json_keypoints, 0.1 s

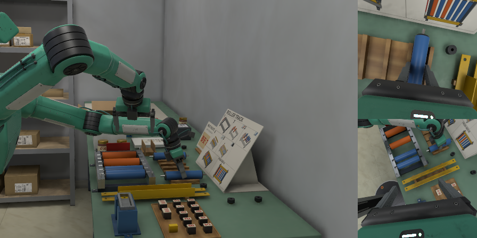R 549 -45 281, 11 51 -85, 97 -23 0, 110. L 777 179 36, 34 0 -94, 1 -100 0, 37. Base. Camera 380 -1532 600, 21 96 -19, 98 -21 3
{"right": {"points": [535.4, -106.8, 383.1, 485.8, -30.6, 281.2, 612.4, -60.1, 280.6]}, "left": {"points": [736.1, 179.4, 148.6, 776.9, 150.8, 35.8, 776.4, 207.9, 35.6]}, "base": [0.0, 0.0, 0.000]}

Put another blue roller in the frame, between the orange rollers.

{"left": {"points": [735.6, 179.9, 165.3, 776.5, 169.5, 52.5, 776.3, 190.1, 52.4]}, "base": [0.1, -0.1, 0.000]}
